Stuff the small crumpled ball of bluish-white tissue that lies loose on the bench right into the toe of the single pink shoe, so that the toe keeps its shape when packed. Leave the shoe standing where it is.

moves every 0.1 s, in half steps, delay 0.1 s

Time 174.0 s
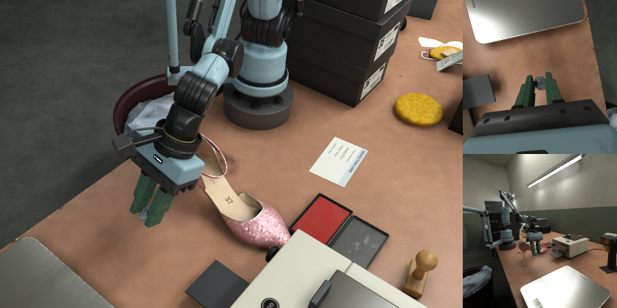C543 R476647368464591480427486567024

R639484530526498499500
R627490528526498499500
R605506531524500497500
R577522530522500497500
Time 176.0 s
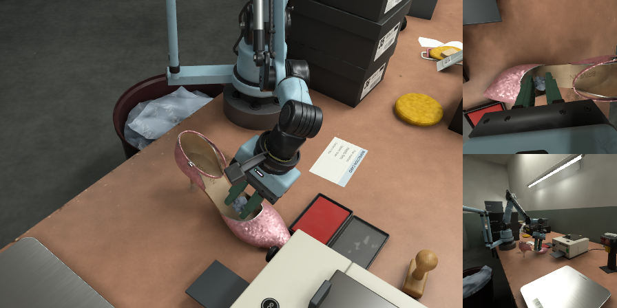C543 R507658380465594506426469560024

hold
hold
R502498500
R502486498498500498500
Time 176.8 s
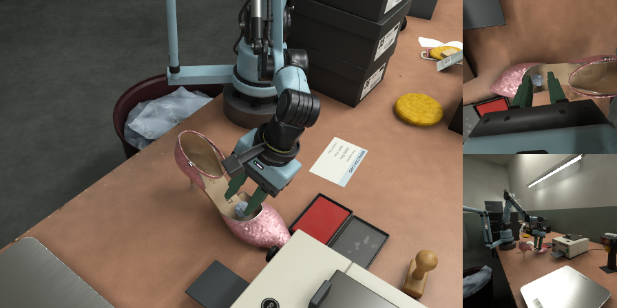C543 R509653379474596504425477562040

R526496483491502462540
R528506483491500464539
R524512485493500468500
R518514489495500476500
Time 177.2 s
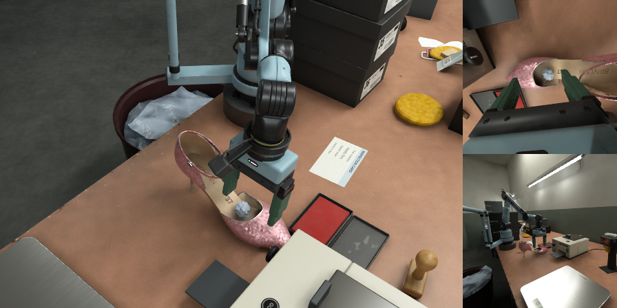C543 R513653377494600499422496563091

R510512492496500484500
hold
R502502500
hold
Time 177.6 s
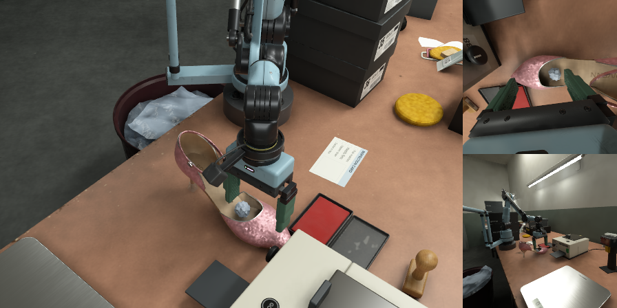C543 R515655375504600497422505563094

hold
R502510498
R506520496
R514524490
R520522487
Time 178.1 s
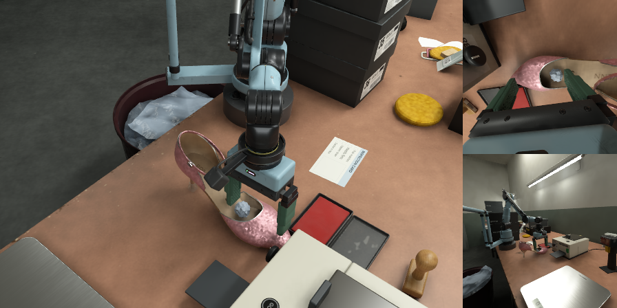C543 R516657375504600497422505563094

R523518481498500498500
R525514479496500496500
R525506481496500494500
R520502485494500494500
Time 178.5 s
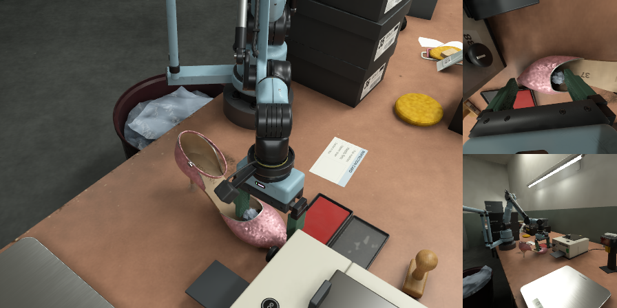C543 R521661371506600495422507563094

R508498492496500494500
R500498500
R494498504
hold
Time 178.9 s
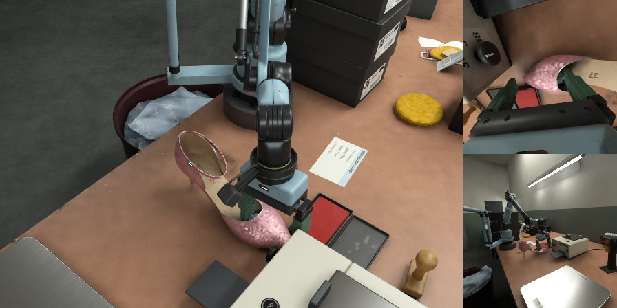C543 R521660370508599494423510563094

hold
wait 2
R500504500500500502500
R502506498
R506504494496500494500
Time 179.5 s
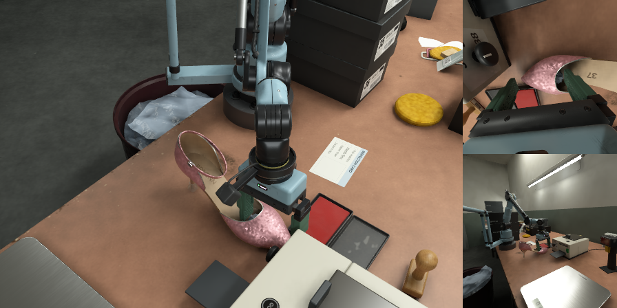C543 R521661371508599494423510563094

R510496492488500486500
R510490490481500477500
R510486492477500473500
R506486492475500469500
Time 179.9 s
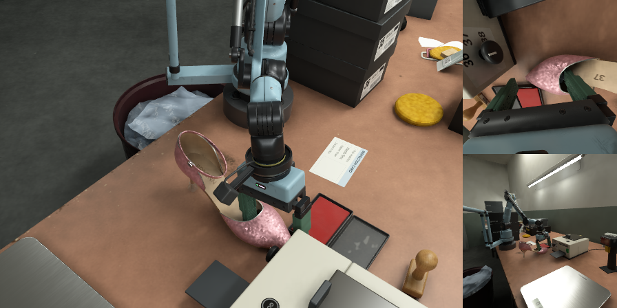C543 R523660369520597484425525561094

R504484496475500467500
R502484498473500467500
R502484500473500467500
R502484500473500467500
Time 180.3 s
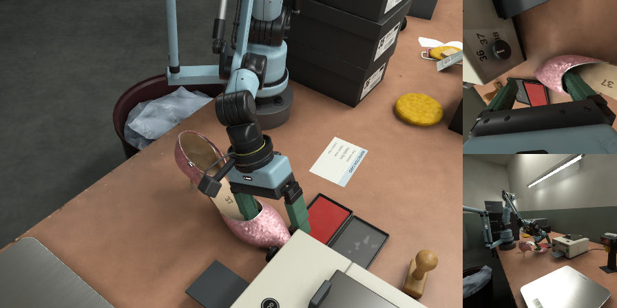C543 R524657368537588470432548555094

R502486498475500467500
R500488498477500471500
R500492500483500480500
R500494500488500486500
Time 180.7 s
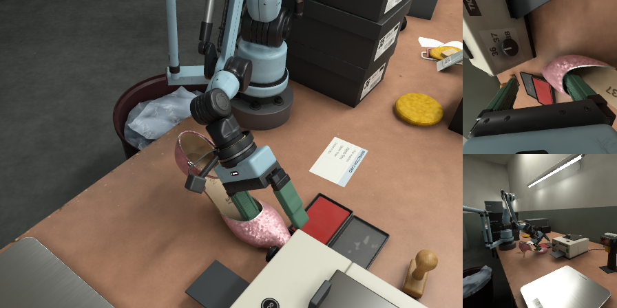C543 R524654368553573457443569546094

hold
hold
hold
R498504502508500510500
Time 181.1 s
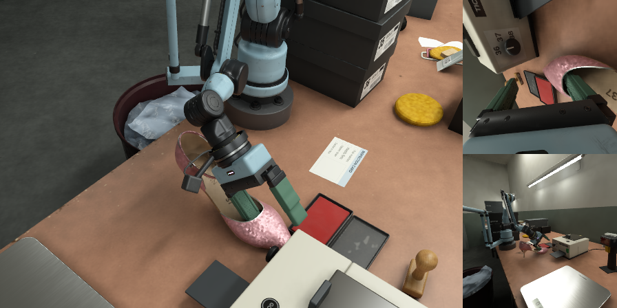C543 R524654368556569454447573543094

R498506504515498518500
R496506504521498527500
R494504504525498529500
R492492506525500531500
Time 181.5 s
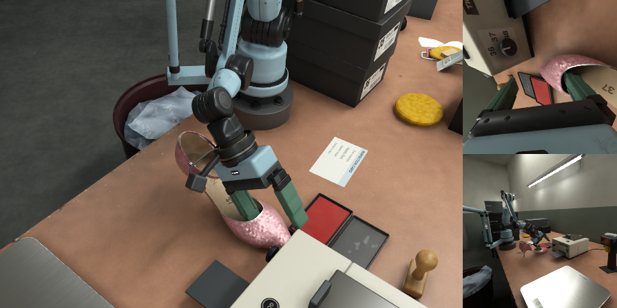C543 R523655369548579462438561549094

R490476510523500531500
R490444510515500522500
R490418510
R490402508
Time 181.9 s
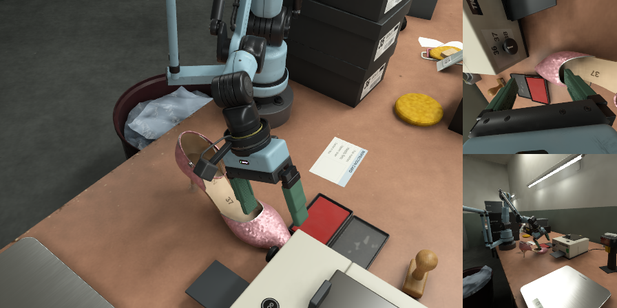C543 R522648370533591473429543556094

R490402508
R492414506498500498500
R494430504498500496500
R496452502
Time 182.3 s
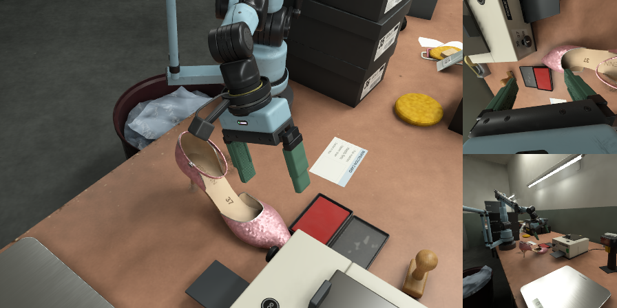C543 R520631372533591473429542556094

R498470500
R500484500
R500492500
hold
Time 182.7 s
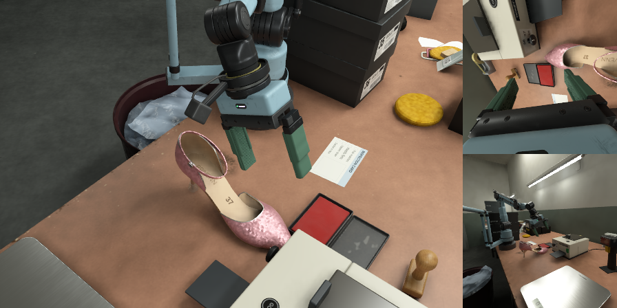C543 R519625372534590473430543556094

hold
hold
hold
hold
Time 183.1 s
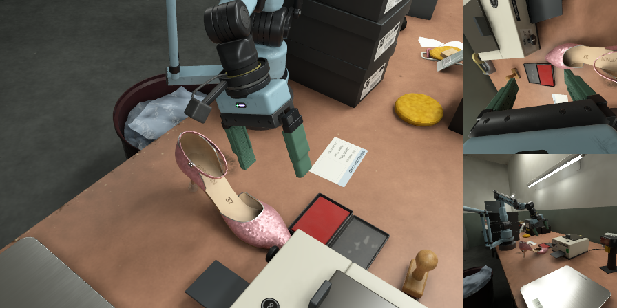C543 R519625372534590473430544556094

hold
hold
hold
hold
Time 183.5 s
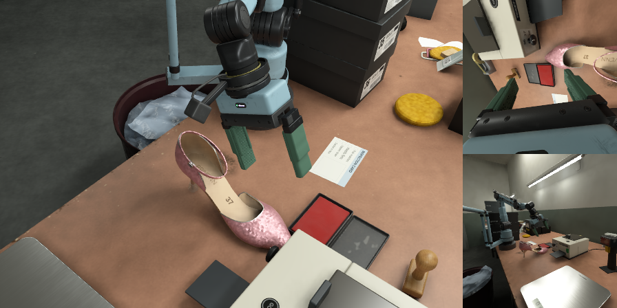C543 R519625372534590473430544556094

done
